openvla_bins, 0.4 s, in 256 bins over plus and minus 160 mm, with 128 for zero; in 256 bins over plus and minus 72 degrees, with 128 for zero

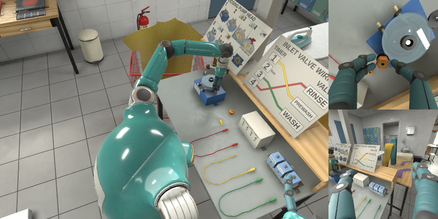R 410 234 614, 67 -52 53, 75 47 -47, 126, tips 0 -75 146, 12 74 147, -12 74 147. L 307 -141 1313, 0 65 76, 37 -71 60, 33, tips 0 26 145, 12 -25 147, -12 -24 146. Base. Camera 1050, -1 -65 -76

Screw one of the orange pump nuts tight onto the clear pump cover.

128 128 128 128 128 128 255 128 128 128 128 128 128 128 128 128 127 128 128 128 73 64 67 128 128 128 128 128 128 128 128 128 128 128 128
